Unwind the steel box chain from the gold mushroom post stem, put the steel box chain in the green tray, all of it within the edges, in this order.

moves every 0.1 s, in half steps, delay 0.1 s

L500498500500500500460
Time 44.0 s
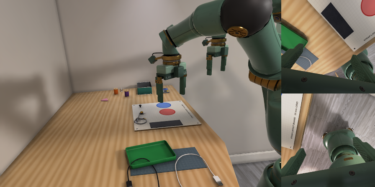C518 R589557479500600500579500561110e646509524 L525564420500600500579500562110e553497354

L489504512500508500460
R503498499 L470512532500522500460
L455522549500532500460
L446528558500536500466
L442534561502534501500
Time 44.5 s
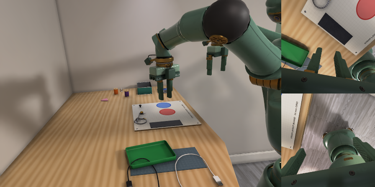C518 R590557479500600500579500561110e646509524 L517569430501600499590500544022e543502363

L443538559502534501500
L447544556502534501500
R500500500 L448552554501534503500
L456552547503534504500
L467548535504536502500
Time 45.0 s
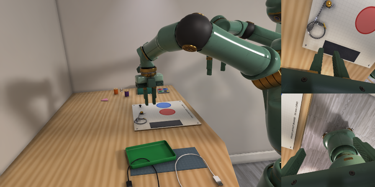C518 R589557479500600500579500561110e646509524 L504580444501600499599500517022e534506378

L481532520502526501500
L491514509502512501500
hold
hold
hold
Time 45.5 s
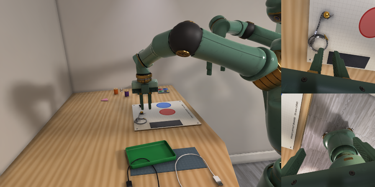C518 R590557479500600500579500561110e646509524 L500586448500600500600500502022e530510385

hold
L503498499
hold
L501496498
hold
hold
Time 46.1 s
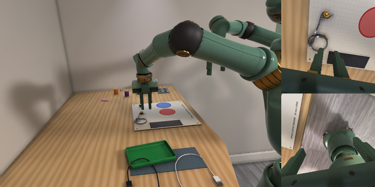C518 R589557479500600500579500561110e646509524 L501586447500600500600500502022e531509384

L500506500
L499538497
L496568494499500502500
L496566494
L499546497
